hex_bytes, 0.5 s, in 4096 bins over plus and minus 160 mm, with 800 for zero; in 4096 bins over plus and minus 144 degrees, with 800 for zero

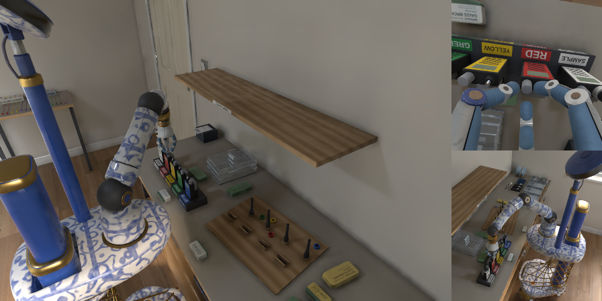R -320 749 1260, 0 100 0, -15 0 99, 23, tips 0 -20 147, 17 9 147, -17 9 146. Base. Camera 915, -1 51 86, 100 2 0

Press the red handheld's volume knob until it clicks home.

800800800800800807EE780086C7FB7AD7DE80084E7D5802800800800
